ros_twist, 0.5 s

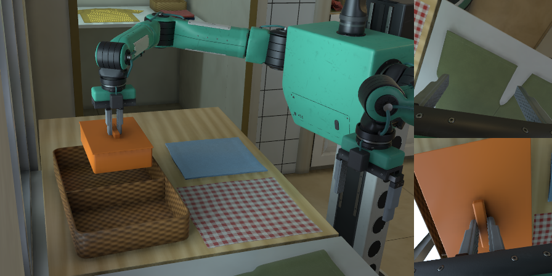R 659 -262 925, 1 0 -100, -97 23 -1, 15. L 457 425 988, 0 0 -100, 0 100 0, 110. Base. Camera 1223 975 1490, -53 -75 -40, -82 56 4

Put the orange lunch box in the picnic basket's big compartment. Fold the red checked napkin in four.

right_twist: {linear: {x: 0.002, y: 0.012, z: -0.055}, angular: {x: 0.00, y: 0.00, z: 0.00}}
right_gripper: {position: 0.000}
left_twist: {linear: {x: 0.000, y: 0.000, z: 0.000}, angular: {x: 0.00, y: 0.00, z: 0.00}}
left_gripper: {position: 0.110}
cmd_vel: {linear: {x: 0.000, y: 0.000}, angular: {z: 0.000}}
